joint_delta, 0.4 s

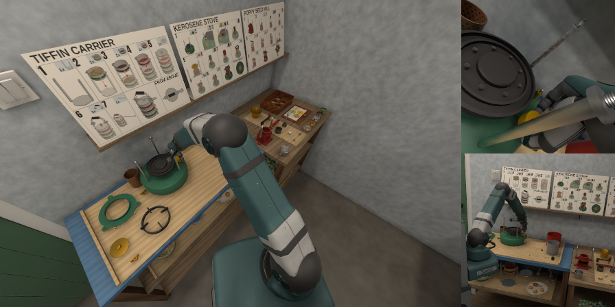R joints -31 43 91 9 -8, 616 345 106, 5 -6 -100, 80 60 0, 19, tips 15 21 124, 16 66 126, 7 44 67. Torso joints 624. Base. Camera 18 161 773, 65 -10 -75, -15 -99 0

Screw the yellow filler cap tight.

R510494523475694485t501513497i501486496m500500496 B500500500
